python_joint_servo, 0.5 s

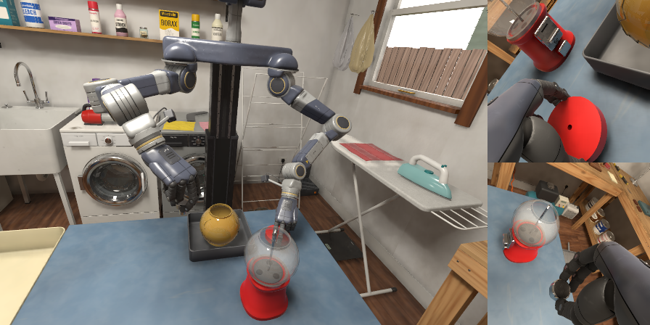R joints 43 85 -77 61 102 -68 -40, 644 -219 1134, 0 0 -100, 60 80 0, 18, tips 14 30 124, 24 66 125, 5 59 125, -10 43 56, -22 42 51. L joints 52 60 -122 90 23 -33 51, 482 126 857, 0 0 -100, -88 47 0, 84, tips 15 2 124, 24 -97 125, 6 -97 125, -10 -41 57, -21 -41 52. Torso joints 715. Base. Camera 1120 -219 1468, -87 25 -43, 24 97 9
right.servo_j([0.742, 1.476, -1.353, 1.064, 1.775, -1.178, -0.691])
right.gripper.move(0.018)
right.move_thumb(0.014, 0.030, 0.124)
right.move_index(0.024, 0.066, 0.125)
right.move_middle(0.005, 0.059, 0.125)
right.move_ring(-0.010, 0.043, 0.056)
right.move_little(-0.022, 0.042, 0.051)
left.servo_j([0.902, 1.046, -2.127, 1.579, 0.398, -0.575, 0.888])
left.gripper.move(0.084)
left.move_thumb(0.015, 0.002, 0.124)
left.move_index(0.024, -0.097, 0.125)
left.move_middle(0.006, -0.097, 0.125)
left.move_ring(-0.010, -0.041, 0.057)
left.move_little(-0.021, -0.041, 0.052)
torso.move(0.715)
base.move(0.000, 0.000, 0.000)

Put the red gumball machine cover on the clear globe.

right.servo_j([0.742, 1.473, -1.353, 1.063, 1.775, -1.177, -0.693])
right.gripper.move(0.003)
right.move_thumb(0.017, 0.048, 0.119)
right.move_index(0.022, 0.052, 0.121)
right.move_middle(0.005, 0.055, 0.124)
right.move_ring(-0.011, 0.042, 0.056)
right.move_little(-0.021, 0.041, 0.051)
left.servo_j([0.837, 1.342, -2.010, 1.791, 0.682, -0.709, 0.906])
left.gripper.move(0.069)
left.move_thumb(0.016, -0.024, 0.124)
left.move_index(0.023, -0.083, 0.126)
left.move_middle(0.006, -0.085, 0.125)
left.move_ring(-0.010, -0.043, 0.056)
left.move_little(-0.021, -0.042, 0.051)
torso.move(0.716)
